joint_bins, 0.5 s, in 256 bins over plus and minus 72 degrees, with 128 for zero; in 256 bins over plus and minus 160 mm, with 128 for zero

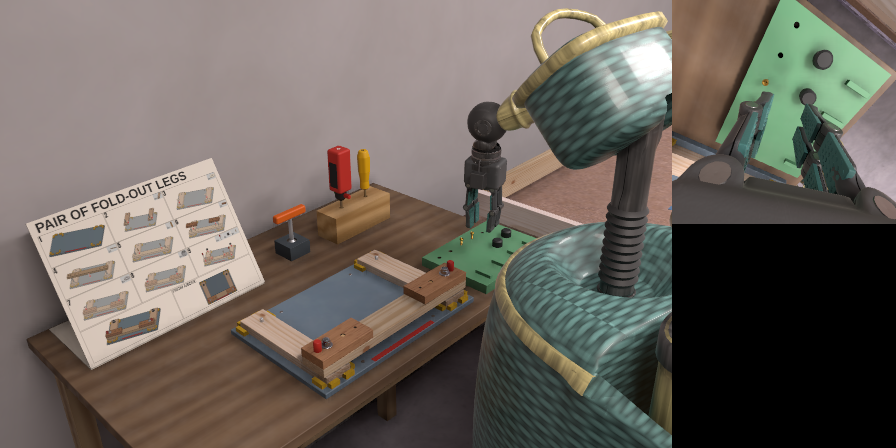R joints 144 46 23 108 120 62 97, 693 -373 94, 0 1 -100, -90 -44 0, 36. Torso joints 504. Camera -418 644 862, 77 -44 -46, -52 -85 -5

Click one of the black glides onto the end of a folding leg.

128 136 122 122 124 130 117 82 128
